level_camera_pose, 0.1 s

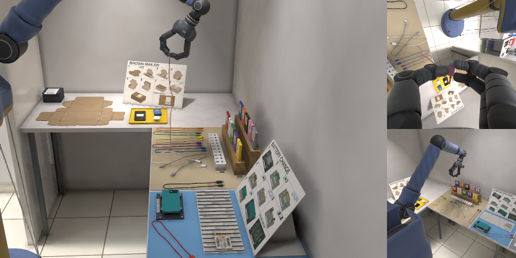R -102 460 1818, -54 84 9, -83 -55 13, 8, tips 0 -16 159, 15 13 160, -15 15 160. Base. Camera 1012, 1 42 91, 100 -3 0
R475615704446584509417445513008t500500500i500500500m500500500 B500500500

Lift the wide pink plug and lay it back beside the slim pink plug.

R474615704446584509417445513000t500505496i500498499m500494497
